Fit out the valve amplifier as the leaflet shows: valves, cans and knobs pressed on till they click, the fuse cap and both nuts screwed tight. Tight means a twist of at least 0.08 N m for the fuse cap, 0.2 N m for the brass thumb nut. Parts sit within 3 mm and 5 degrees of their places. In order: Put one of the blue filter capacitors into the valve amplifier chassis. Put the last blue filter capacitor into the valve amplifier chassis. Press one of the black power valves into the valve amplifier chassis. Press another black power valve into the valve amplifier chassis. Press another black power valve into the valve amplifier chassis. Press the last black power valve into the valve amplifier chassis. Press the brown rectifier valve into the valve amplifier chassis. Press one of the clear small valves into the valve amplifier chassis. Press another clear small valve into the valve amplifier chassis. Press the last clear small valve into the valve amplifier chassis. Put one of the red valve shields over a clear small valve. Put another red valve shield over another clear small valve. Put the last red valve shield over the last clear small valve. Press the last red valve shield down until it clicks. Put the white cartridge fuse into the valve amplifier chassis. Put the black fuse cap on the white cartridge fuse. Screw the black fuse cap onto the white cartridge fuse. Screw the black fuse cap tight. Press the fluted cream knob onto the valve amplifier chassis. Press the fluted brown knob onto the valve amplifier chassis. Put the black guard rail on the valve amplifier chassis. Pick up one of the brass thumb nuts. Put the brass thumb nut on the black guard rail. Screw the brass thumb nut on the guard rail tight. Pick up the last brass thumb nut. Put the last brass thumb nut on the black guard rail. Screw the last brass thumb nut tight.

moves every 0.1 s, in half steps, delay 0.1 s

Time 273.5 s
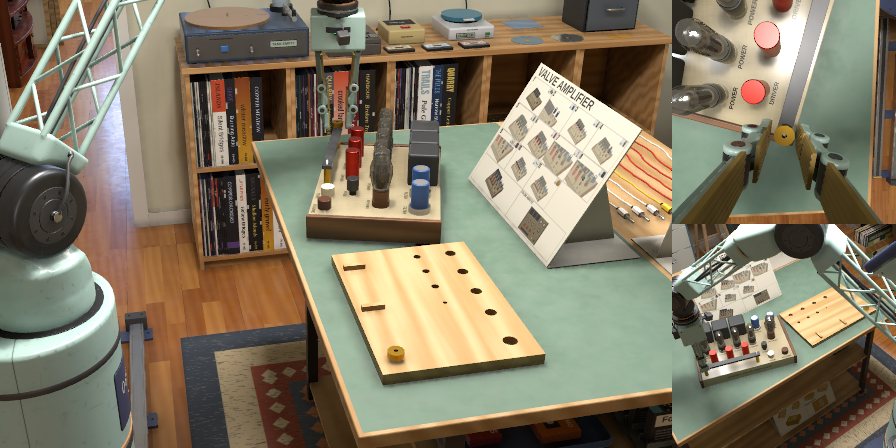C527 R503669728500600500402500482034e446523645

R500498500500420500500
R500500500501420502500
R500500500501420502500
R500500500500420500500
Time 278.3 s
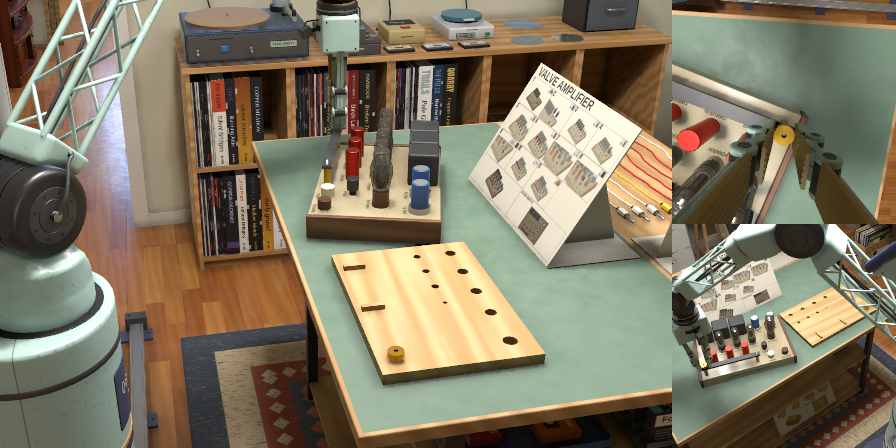C527 R503669727500600500494500600025e446522645

R500500500500580500500
R500500500500580500500
R500500500500580500500
R500500500500580500500
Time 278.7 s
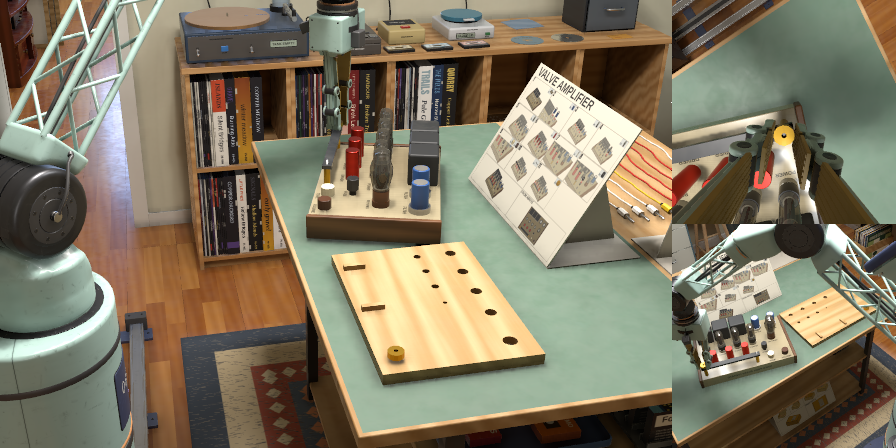C527 R503669727500600500558500581025e446522645

R500500500500582500500
R501500502500582500500
R501500502500580500500
R501500502500580500500
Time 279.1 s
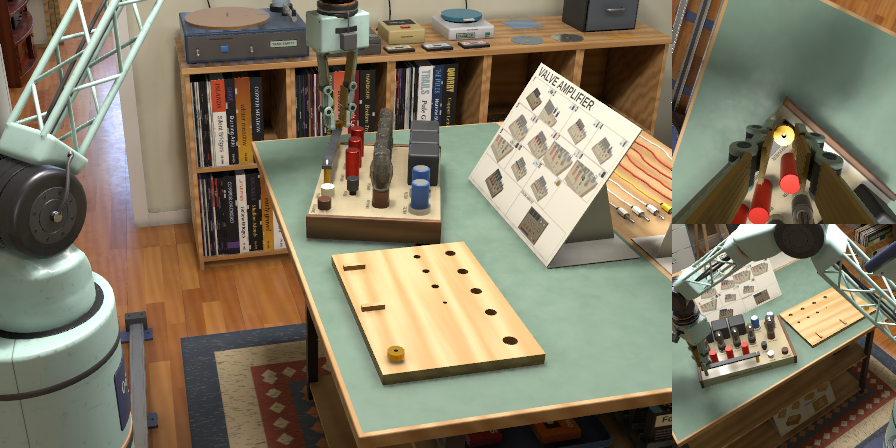C527 R503669727500600500594500533025e446522645

R501500502500580500500
R501500502500580500500
R501500502500580500500
R501500502500582500500
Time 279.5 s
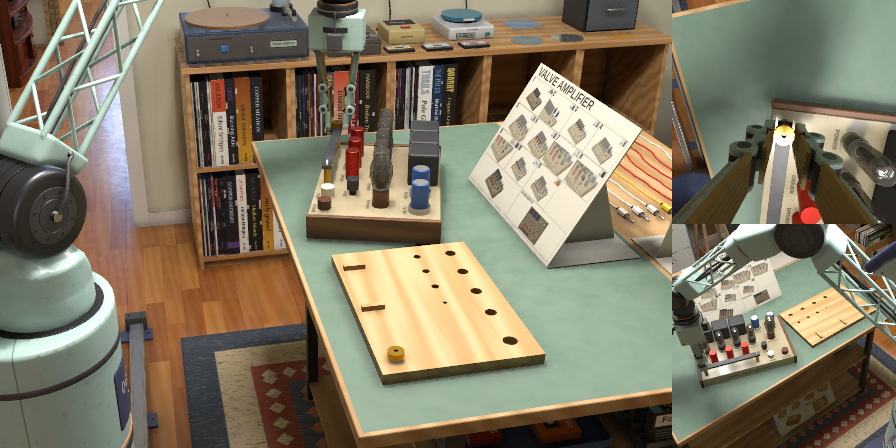C527 R503669727500600500598500480025e446522645

R501500502500582500500
R501500502500580500500
R501500502500580500500
R501500502500580500500
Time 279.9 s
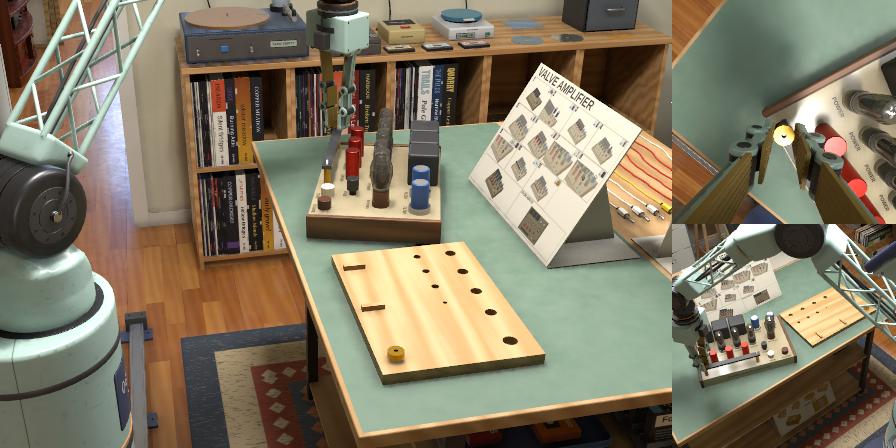C527 R503669727500600500563500422025e446522645

R501500502500580500500
R501500502500580500500
R501500502500582500500
R501500502500580500500
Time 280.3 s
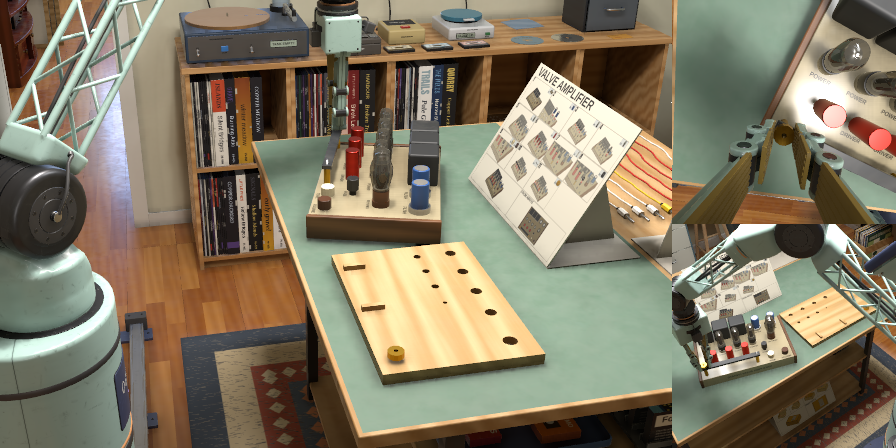C527 R503669727500600500507500400025e446522645

R501500502500580500500
R501500502500580500500
R501500502500580500500
R501500502500582500500
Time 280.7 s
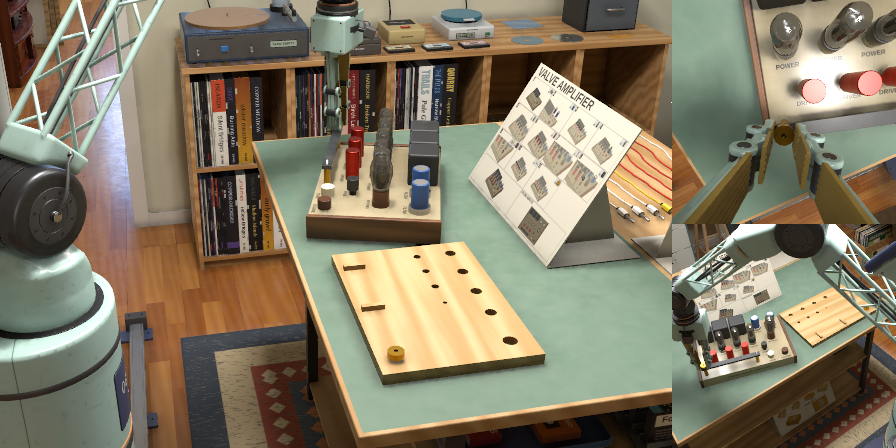C527 R503669727500600500455500411025e446522645

R500500500500580500500
R500500500500580500500
R500500500500580500500
R500500500500582500500
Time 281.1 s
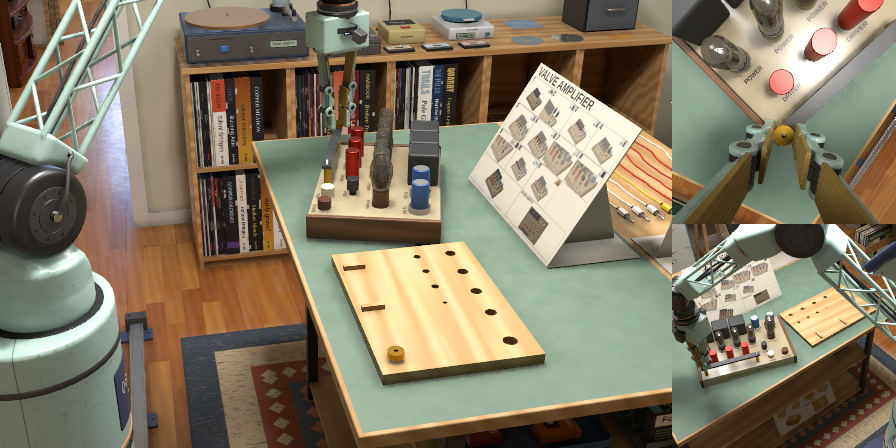C527 R503669727500600500409500459025e446522645

R500500500498582501500
R500500500498580501500
R500500500500580500500
R500500500500574500500
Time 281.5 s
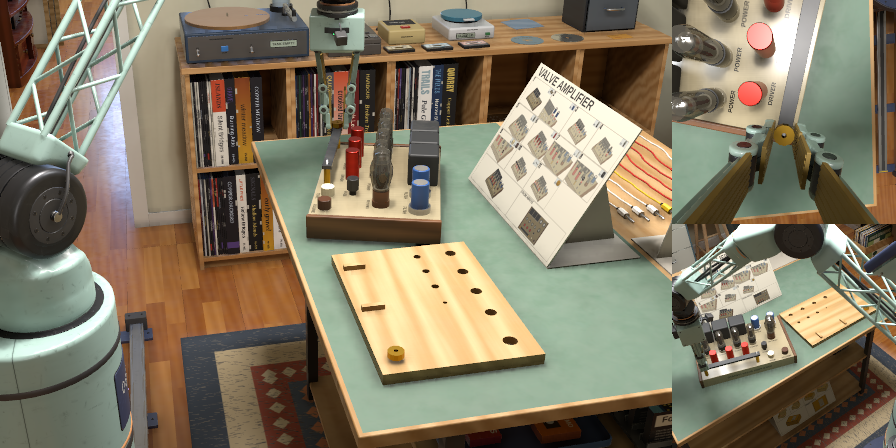C527 R503669727500600500401500512025e446522645

R500500500500546500500
R500500500500516500500
hold
hold
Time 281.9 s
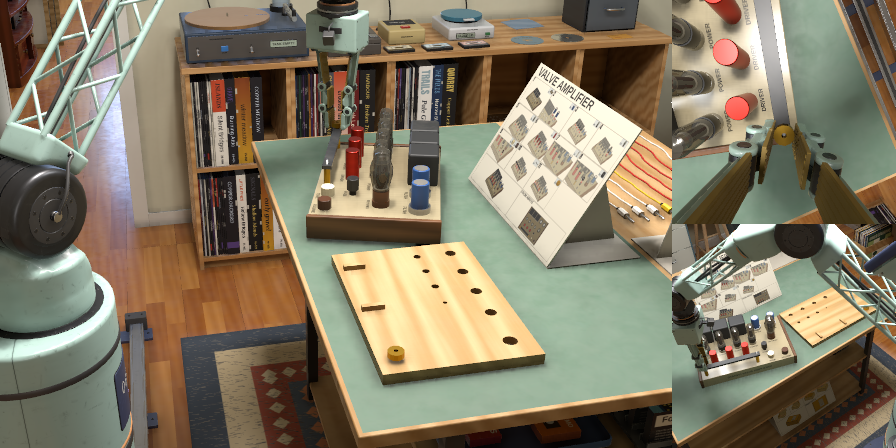C527 R503669727500600500408500539025e446522645

R500500500500500500510
R500500500500500500509
hold
hold
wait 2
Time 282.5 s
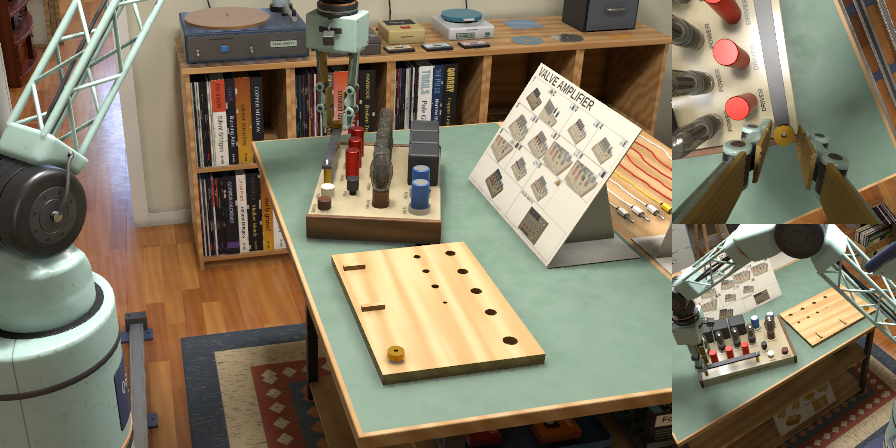C527 R503669727500600500408500539034e446522645

R500500500500482500500
R500500500500450500500
R500500500500428500500
R500498500500420500500
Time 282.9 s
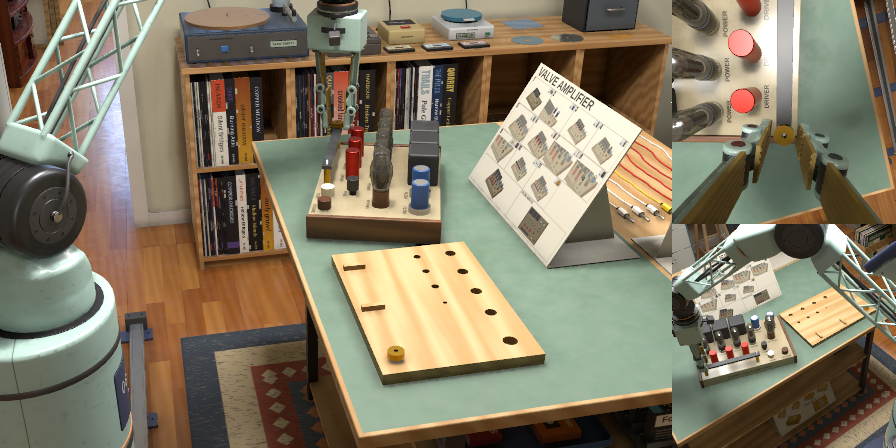C527 R503669727500600500400500508034e446522645

R500498500500418500500
R500500500500420500500
R500502500500420500500
R500500500500420500500
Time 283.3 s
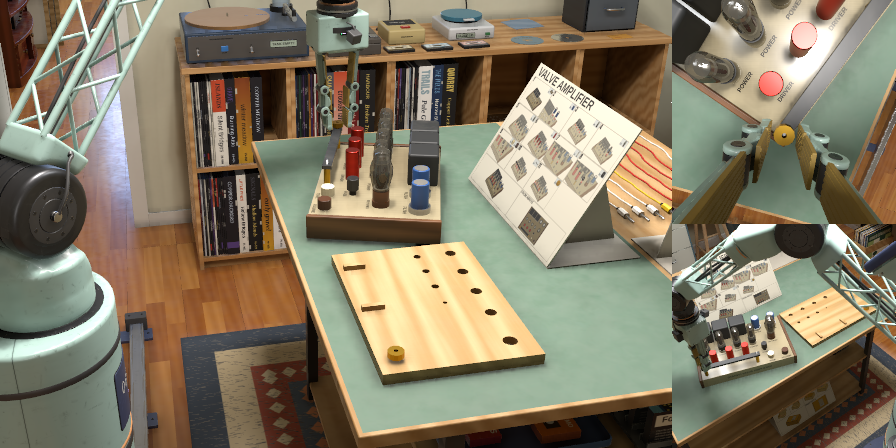C527 R503669727500600500410500456034e446522645

R500500500500420500500
R500500500500420500500
R500500500500420500500
R500500500500420500500
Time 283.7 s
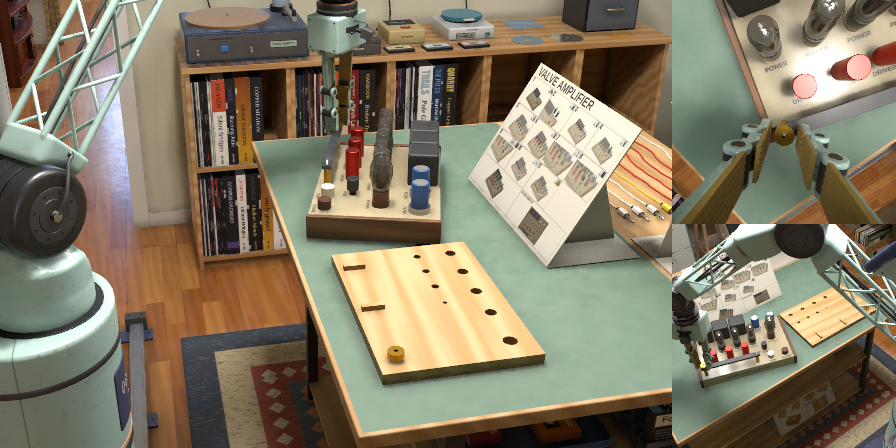C527 R503669727500600500458500409034e446522645

R500500500500420500500
R500500500498420501500
R500500500498420501500
R500500500500420500500
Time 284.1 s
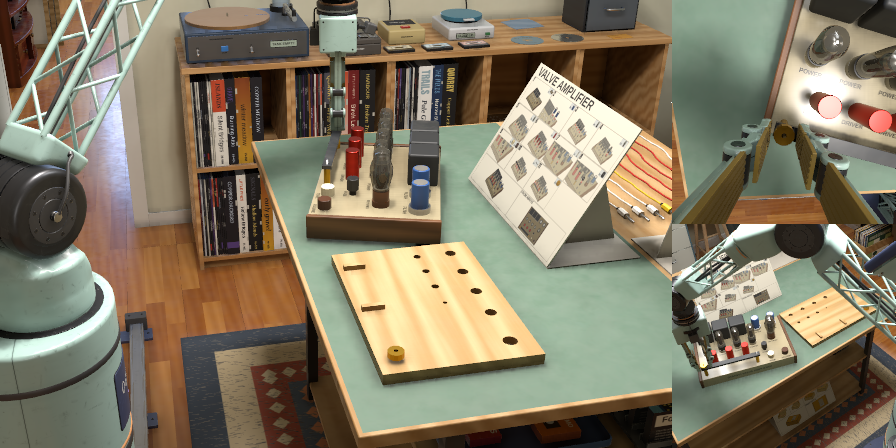C527 R503669728500600500518500402034e446523645

R500500500500420500500
R500500500500420500500
R501502502500420500500
R500500500501422502500
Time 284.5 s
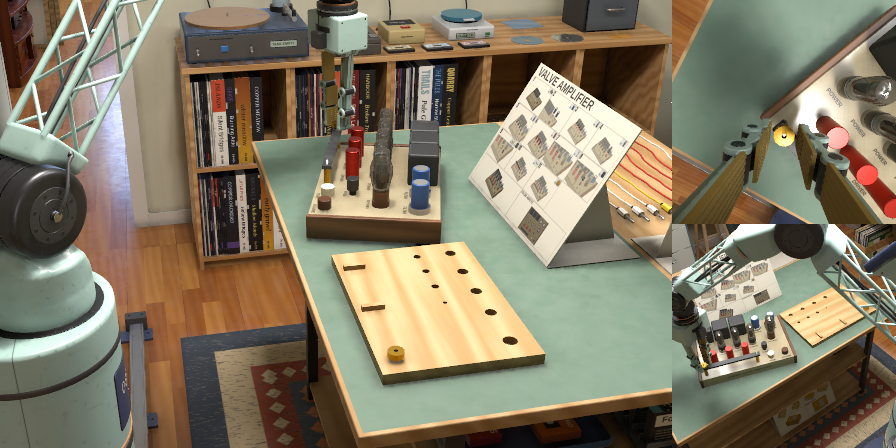C527 R503669728500600500571500430034e446523645

R500498500500422500500
R502500499500420500500
R500500500500420500500
R500500500500420500500
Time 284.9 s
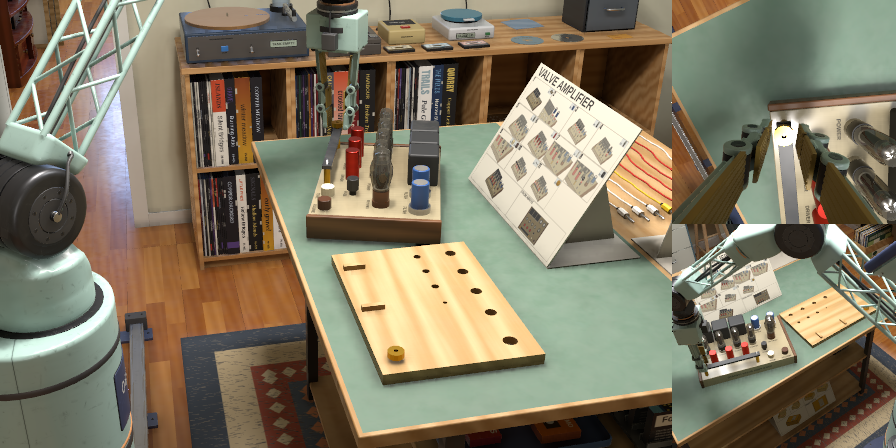C527 R503669727500600500598500482034e446523645

R498500501500420500500
R500500500500420500500
R502500499500420500500
R500498500500420500500
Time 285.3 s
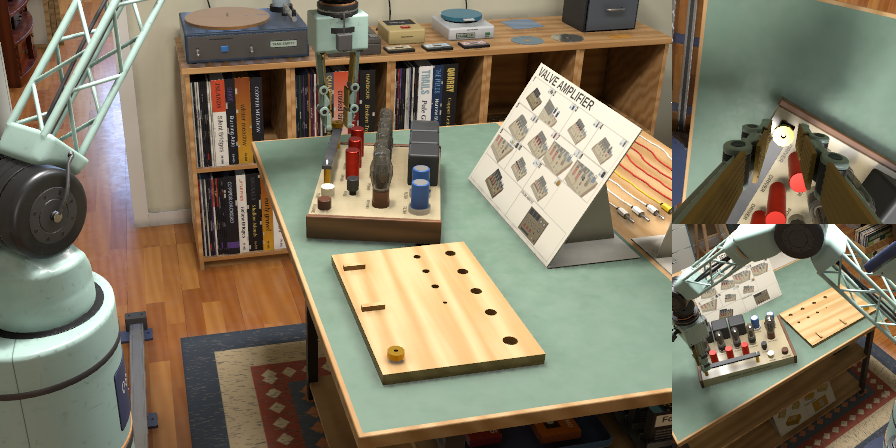C527 R503669727500600500591500542034e446522645

R500500500500420500500
R500502500500420500500
R500500500500420500500
R500498500500420500500
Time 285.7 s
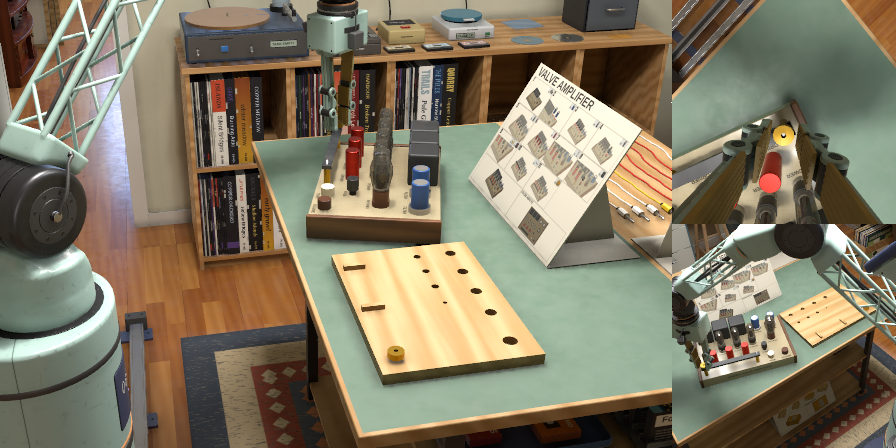C527 R503669727500600500551500586034e446522645

R500500500500420500500
R500500500500420500500
R500500500500420500500
R500500500500422500500
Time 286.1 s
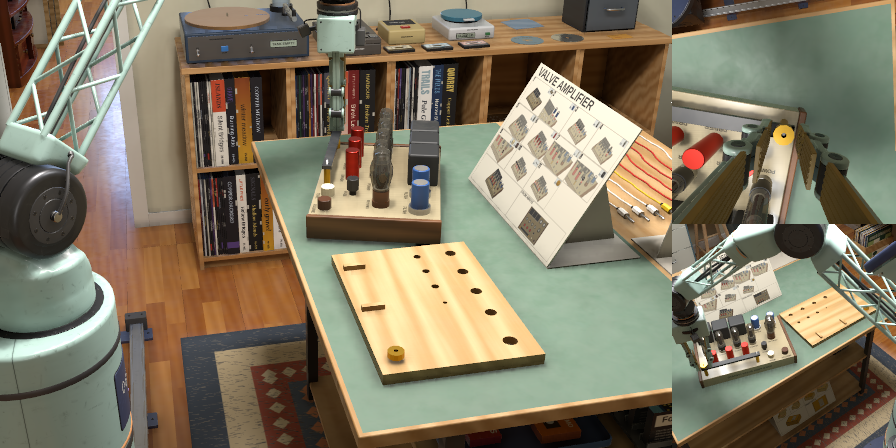C527 R503669727500600500500500600034e446522645

R500500500501420502500
R500500500501420502500
R500500500500444500500
R500500500500478500500
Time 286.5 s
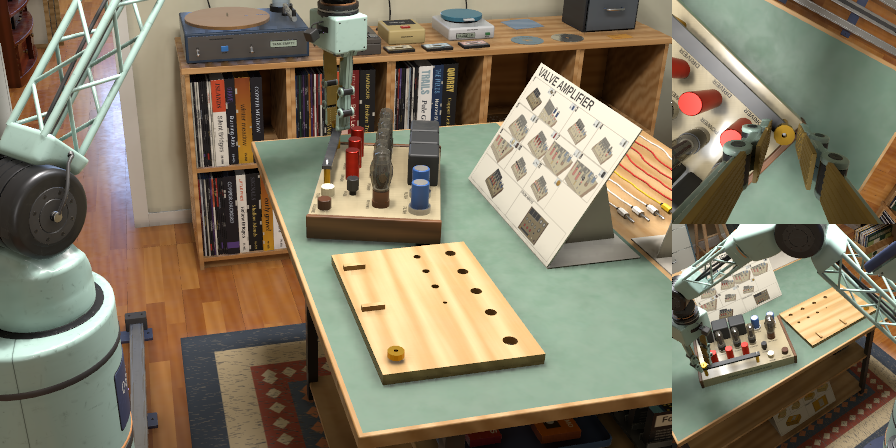C527 R503669727500600500442500582034e446522645

hold
R500500500500502500466
hold
hold
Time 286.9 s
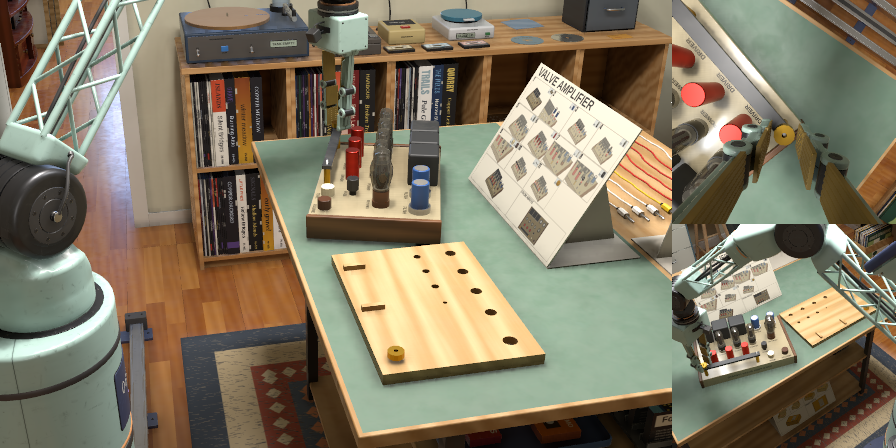C527 R503669728500600500441500581034e446522645

hold
hold
hold
hold
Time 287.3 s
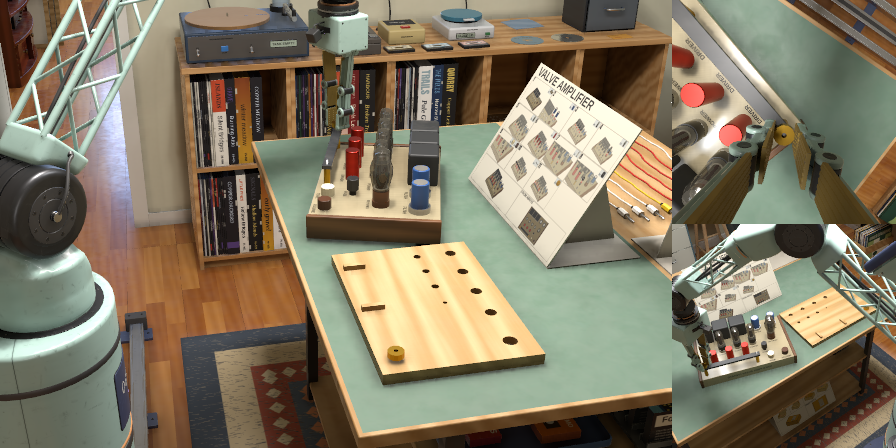C527 R503669727500600500441500581025e446522645

R500500500499524498500
R500500500499556498500
R500500500500576500500
R500500500500580500500
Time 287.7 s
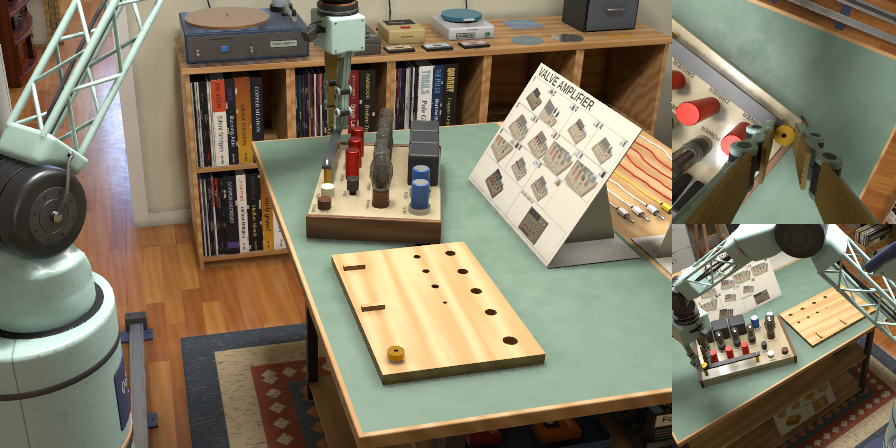C527 R503669727500600500473500596025e446522645

R500500500498580501500
R500500500498580501500
R500500500500580500500
R500500500500580500500
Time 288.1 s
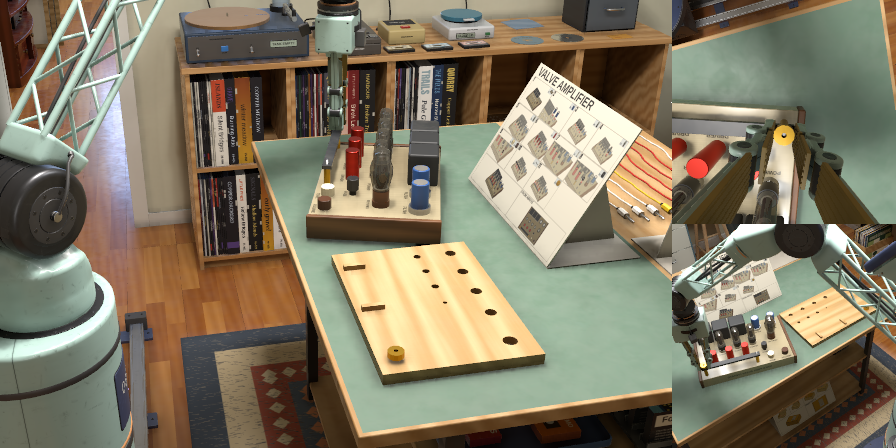C527 R503669727500600500526500597025e446522645

R500500500500580500500
R500500500500580500500
R501500502500580500500
R501500502500580500500
